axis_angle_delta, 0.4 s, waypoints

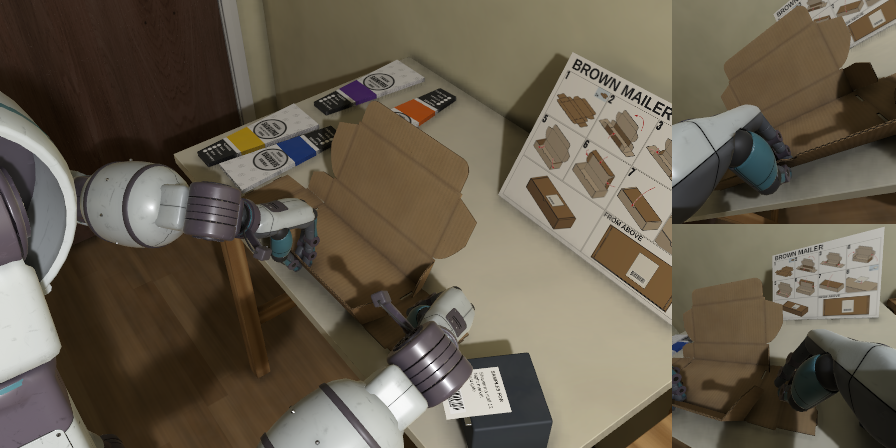R 546 -236 848, 2 66 -75, 100 -3 0, 0, tips 19 52 151, 31 65 154, 6 66 154. L 506 20 822, 15 1 -99, -97 -18 -15, 0, tips 19 -43 152, 31 -59 153, 6 -65 153. Base. Camera 26 -799 1762, 42 61 -67, 79 -61 -7

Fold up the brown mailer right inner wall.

right position: -1.5 -7.6 1.2; rotation: -1.00 0.05 0.00 12.8; thumb: 0.1 0.0 0.0; index: 0.0 -0.1 0.0; middle: 0.0 0.0 0.0
left position: -0.1 0.1 -0.9; rotation: 0.36 0.92 0.14 0.5; thumb: 0.5 -2.1 -0.7; index: -0.2 1.2 -0.6; middle: 0.1 0.7 -0.3
base: 0.0 0.0 0.0
